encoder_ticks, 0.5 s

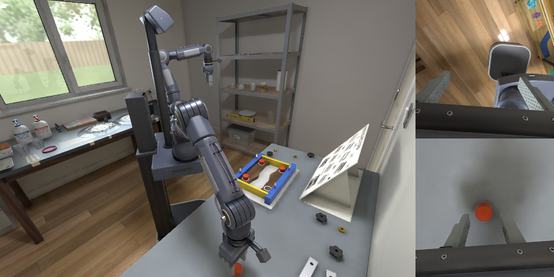R joints 86 38 9 71 -12 52 -16, 144 -725 44, 0 0 -100, -85 -53 0, 48. L joints 8 -10 8 93 -19 97 -2, 310 318 415, 0 0 -100, 0 -100 0, 110. Torso joints 574. Base. Camera 20 -1053 653, 16 88 -44, 98 -21 -6
3024,2486,2153,2854,1910,2637,1872,48,2135,1931,2139,3106,1835,3152,2024,110,574,0,0,2048

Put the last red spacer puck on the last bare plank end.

3035,2502,2171,2860,1892,2614,1889,48,2135,1931,2140,3102,1835,3155,2024,110,572,0,0,2048
